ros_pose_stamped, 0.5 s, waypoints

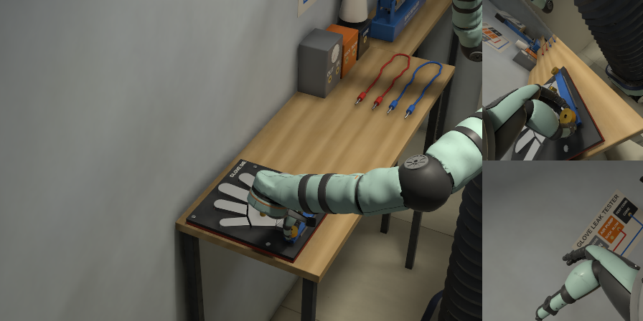R 480 -72 481, 59 79 17, 81 -59 -5, 81, tips 13 -10 103, 18 89 104, 3 89 105. L 439 433 49, 0 -1 -100, -18 98 -1, 21, tips 13 -23 104, 20 -57 105, 5 -56 105. Base. Camera -44 1471 1096, 40 -69 -60, -87 -49 -2
right_pose: {position: {x: 0.4803, y: -0.0716, z: 0.4814}, orientation: {x: -0.584, y: -0.277, z: -0.673, w: 0.360}}
right_gripper: {position: 0.0806}
right_thumb: {thumb_x: 0.0126, thumb_y: -0.0102, thumb_z: 0.1033}
right_index: {index_x: 0.0178, index_y: 0.0890, index_z: 0.1043}
right_middle: {middle_x: 0.0034, middle_y: 0.0895, middle_z: 0.1053}
left_pose: {position: {x: 0.4393, y: 0.4328, z: 0.0494}, orientation: {x: -0.091, y: 0.996, z: -0.005, w: 0.000}}
left_gripper: {position: 0.0209}
left_thumb: {thumb_x: 0.0129, thumb_y: -0.0228, thumb_z: 0.1040}
left_index: {index_x: 0.0203, index_y: -0.0569, index_z: 0.1054}
left_middle: {middle_x: 0.0047, middle_y: -0.0557, middle_z: 0.1052}
base: {forward: 0.0000, left: 0.0000, turn_left: 0.000}

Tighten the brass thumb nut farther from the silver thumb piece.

right_pose: {position: {x: 0.4803, y: -0.0726, z: 0.4813}, orientation: {x: -0.583, y: -0.277, z: -0.673, w: 0.361}}
left_pose: {position: {x: 0.4398, y: 0.4320, z: 0.0497}, orientation: {x: 0.424, y: 0.906, z: -0.003, w: 0.000}}
left_gripper: {position: 0.0057}
left_thumb: {thumb_x: 0.0137, thumb_y: -0.0353, thumb_z: 0.1005}
left_index: {index_x: 0.0193, index_y: -0.0496, index_z: 0.1037}
left_middle: {middle_x: 0.0047, middle_y: -0.0496, middle_z: 0.1030}
